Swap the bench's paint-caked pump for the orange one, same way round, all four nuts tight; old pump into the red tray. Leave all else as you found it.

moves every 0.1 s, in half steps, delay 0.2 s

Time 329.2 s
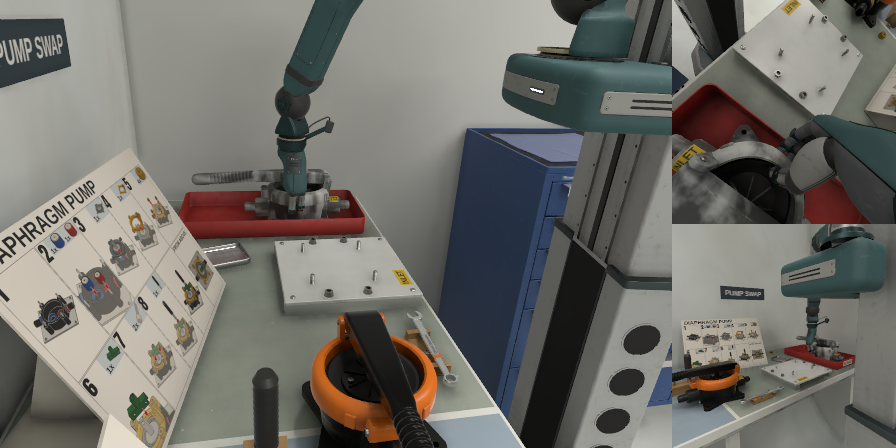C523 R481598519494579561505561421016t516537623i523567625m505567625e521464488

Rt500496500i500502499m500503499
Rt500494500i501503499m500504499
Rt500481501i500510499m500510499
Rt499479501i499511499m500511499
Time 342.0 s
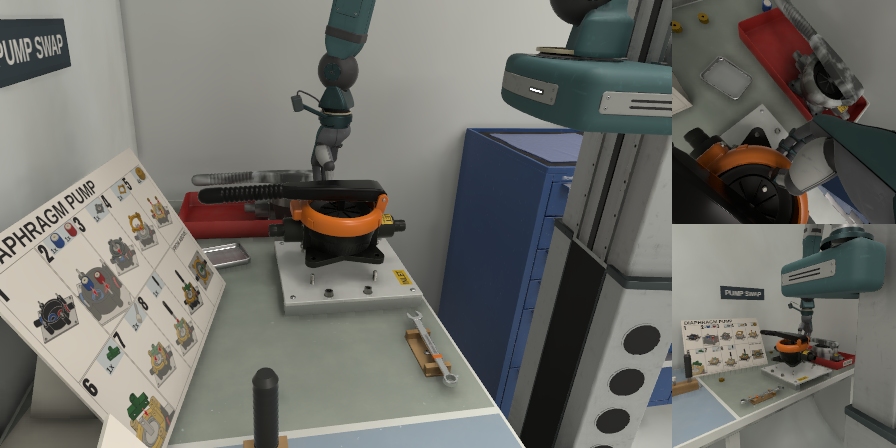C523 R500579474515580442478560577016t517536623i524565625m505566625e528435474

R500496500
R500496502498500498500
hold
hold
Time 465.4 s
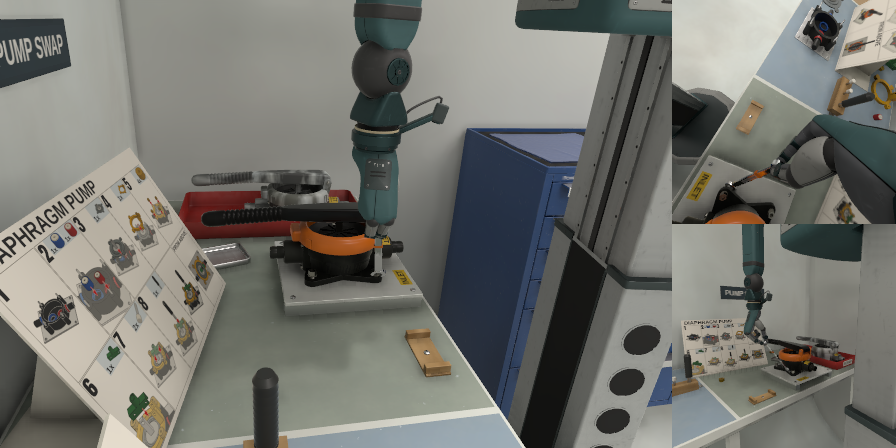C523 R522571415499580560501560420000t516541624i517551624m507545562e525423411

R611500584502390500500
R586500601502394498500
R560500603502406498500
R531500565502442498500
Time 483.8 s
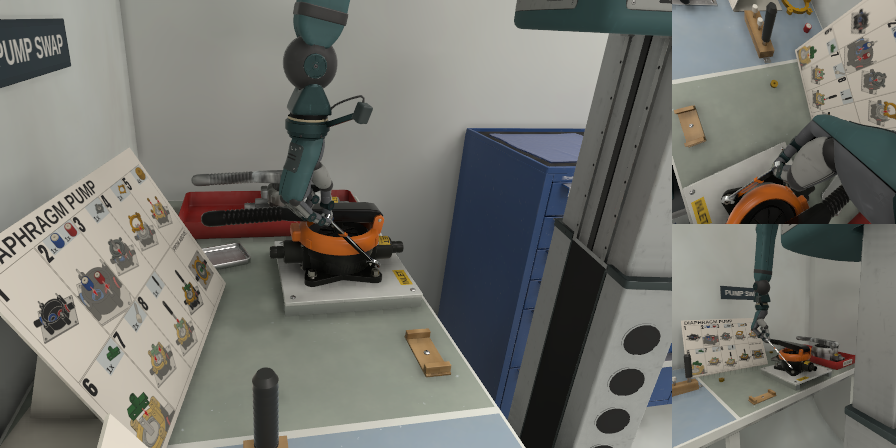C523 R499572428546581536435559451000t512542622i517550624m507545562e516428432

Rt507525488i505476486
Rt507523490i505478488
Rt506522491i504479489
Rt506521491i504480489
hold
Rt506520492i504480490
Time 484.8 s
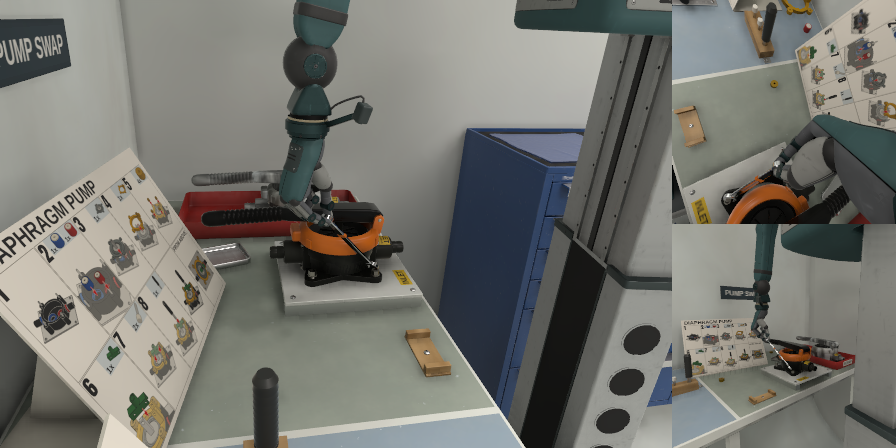C523 R499572428546581536435559451000t512543623i517551624m507545562e516428432

Rt505516494i503483492
Rt505515494i503484492
hold
Rt504514495i502485493
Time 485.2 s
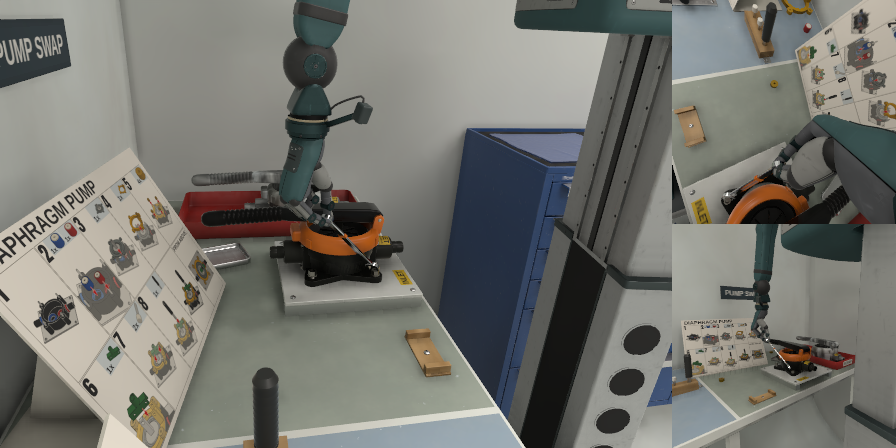C523 R499572428546581536435559451000t513543623i518551624m507545562e516428432

hold
hold
Rt505513495i503486494
Rt504512496i502487494
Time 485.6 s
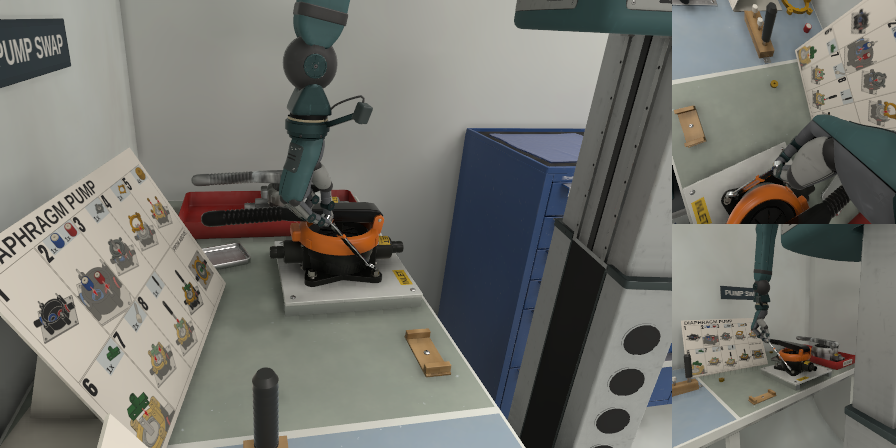C523 R499572428546581536435559451000t512542623i517551624m507545562e516428432

Rt504511496
Ri500488495
hold
hold
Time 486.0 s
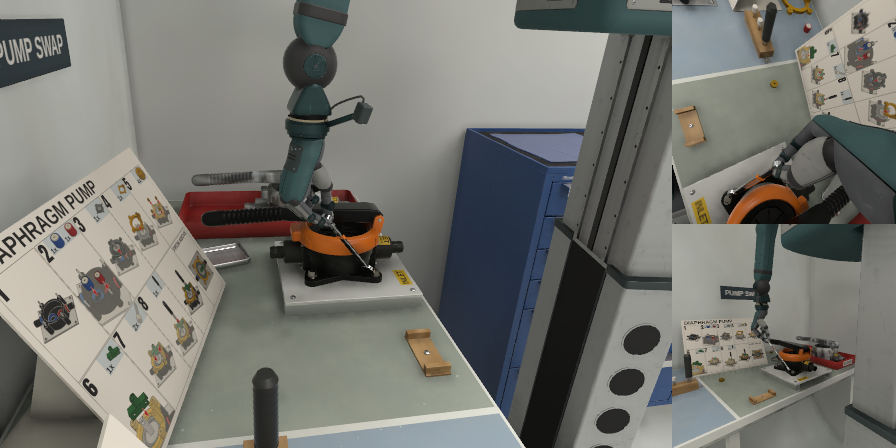C523 R499572428546581536435559451000t512542623i517551624m507545562e516428432

Rt505518493i504481491m500500501
Rt505521491i504478489
Rt505522490
hold
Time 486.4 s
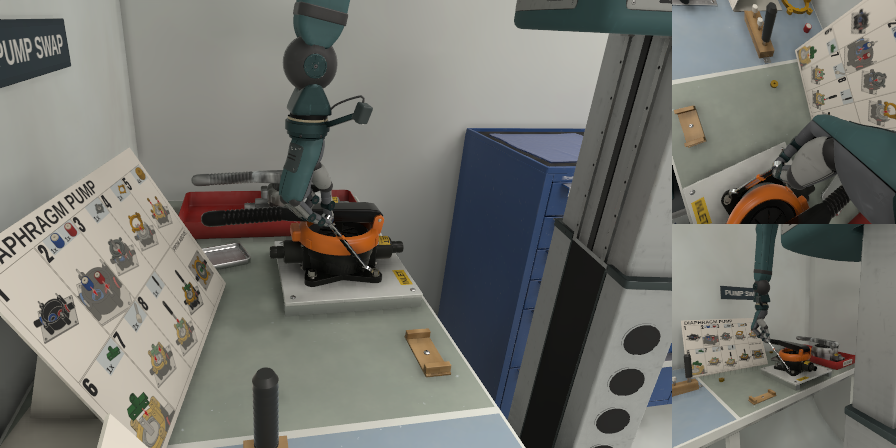C523 R499572428546581536435559451000t512542623i517551624m507545562e516428432

Ri504479488
hold
Rt506525489i504475486
Rt507527487i506473484
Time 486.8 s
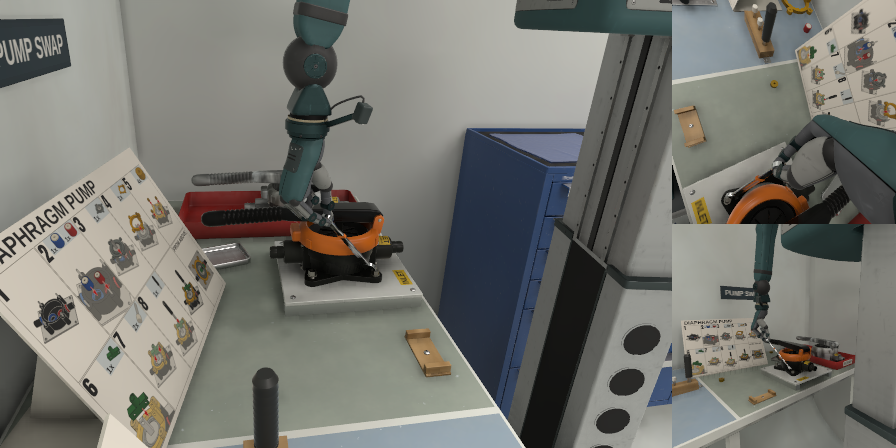C523 R499572428546581536435559451000t512542623i518550624m507545563e516428432

Rt507527486
Ri506472483
Ri506472483
hold
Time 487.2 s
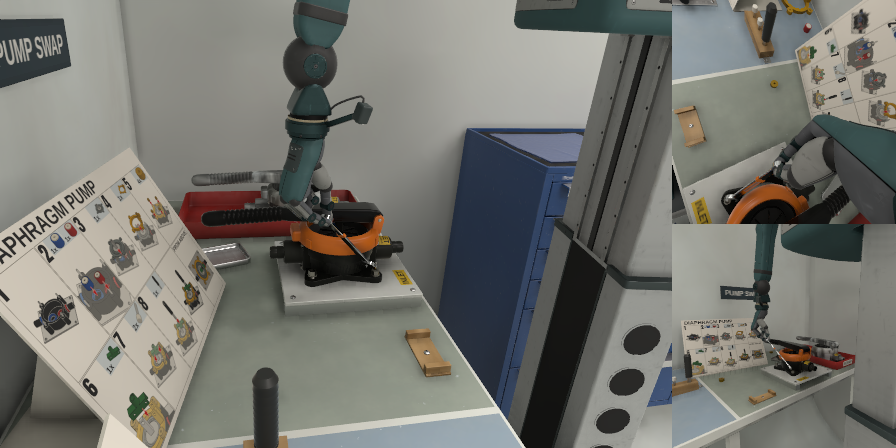C523 R499572428546581536435559451000t512543623i517551624m507545563e516428432

hold
hold
R512490490500502500500t507525489i506474485
R528480476t506523490i505475486
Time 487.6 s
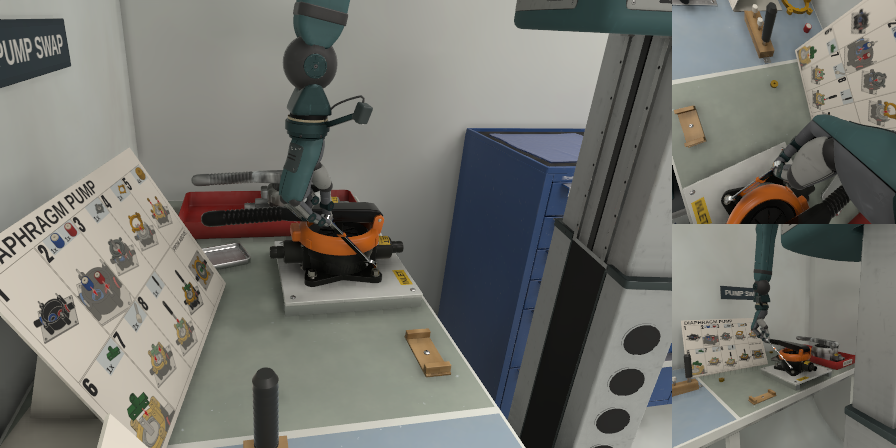C523 R499572428546581536435559451000t511543622i517551624m507545563e516428432

R547474451500492500500t506522490i505476487
R563478431500478500500
R571492419500456498500t506521490
R577508417502440498500t506521491i504477488
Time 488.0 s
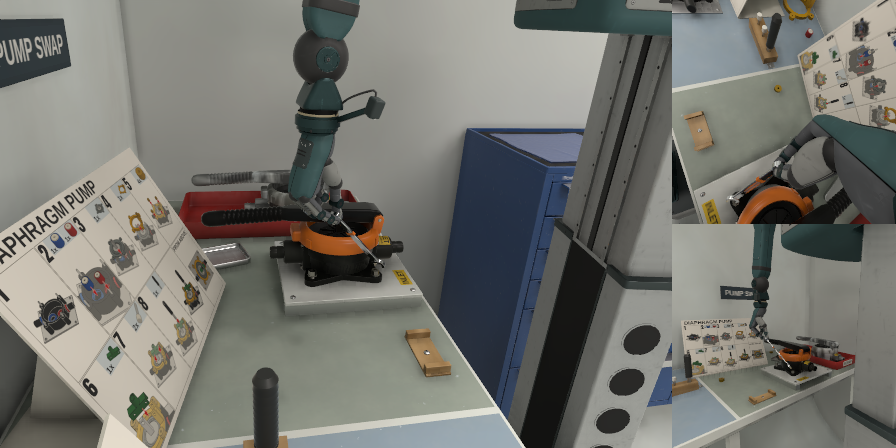C523 R503569424546581536435559451000t511543623i517551624m507545563e518424427

R583518421502432498500
R587518426502430498500
R591518436502428498500t506520491i504478488
R593518448500430500500
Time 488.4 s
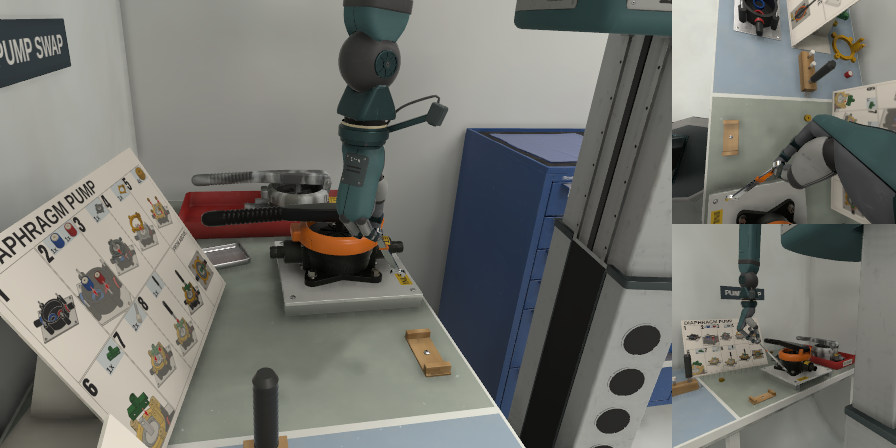C523 R519569407529581552460559430000t512543623i518551624m507545563e526423410

R587528462500436500500
R572540473500448500500
R542548483502468498500
R518546494500486500500
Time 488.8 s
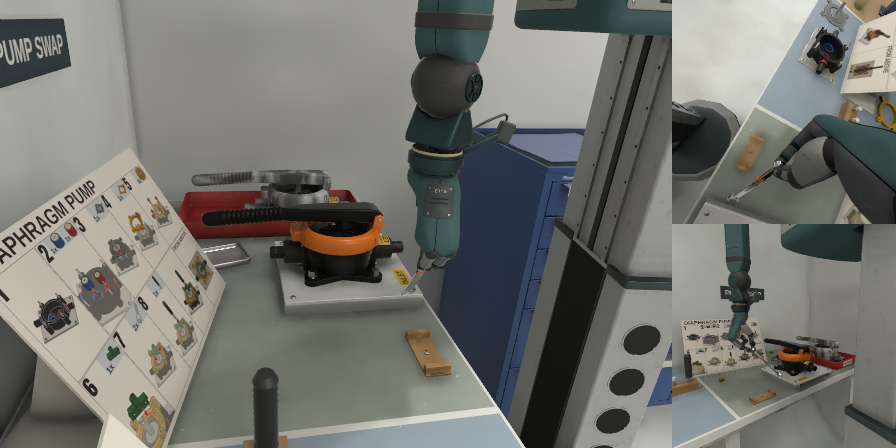C523 R537573396501580560498560420000t511543623i517551624m507545563e538426393

R504542500
R502538502
R502528492500500500500
R504516488
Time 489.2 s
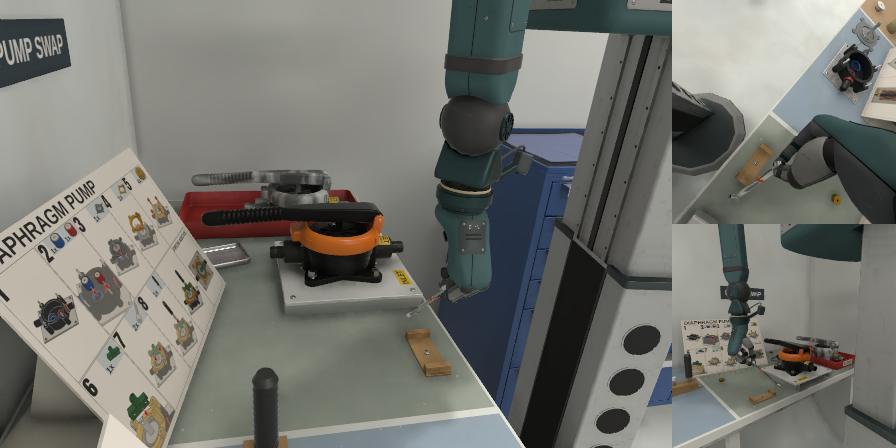C523 R542583394492580560510560421000t511543623i517551624m507545563e541435387

R504506490
R502502496
hold
Rt506517493i504481490m500500499
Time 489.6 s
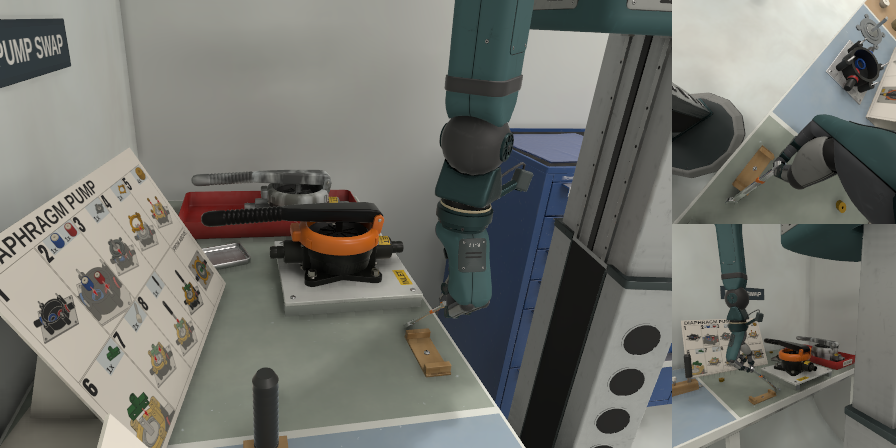C523 R543587392492580560510560421000t511543623i517551624m507545563e542439385

Rt505509497i502488494m500500498
Rt505502500i501495498
Rt505500501i501496499m500499500
Rt504500500i501497499m500499502
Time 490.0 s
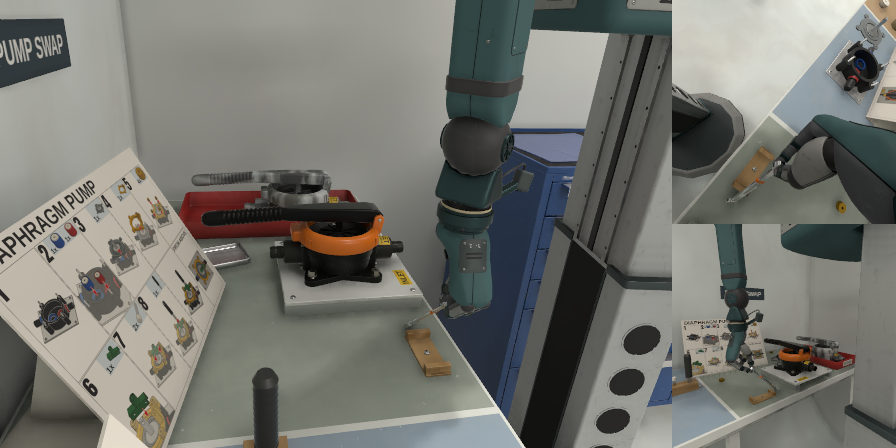C523 R543587392492580560510560421000t511543623i517551624m507545562e542439385

R500500500500498500500t503500500i500498499m500499504
R500500500500490500500m500499504
R502500502500480500500t502501500m500500504
R502500502500476500500
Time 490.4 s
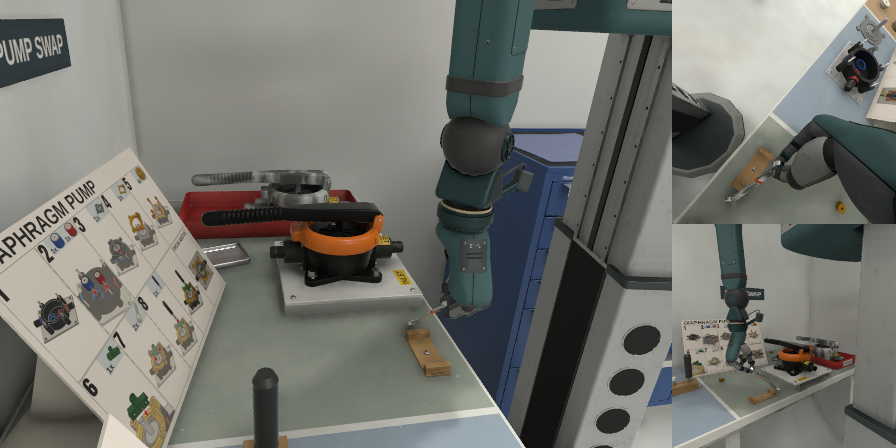C523 R543587392491580559511560421000t513540624i517553625m507544564e542439385

R504498502500474500500
R502498500500474500500
R502500500500474500500
R502500502500474500500
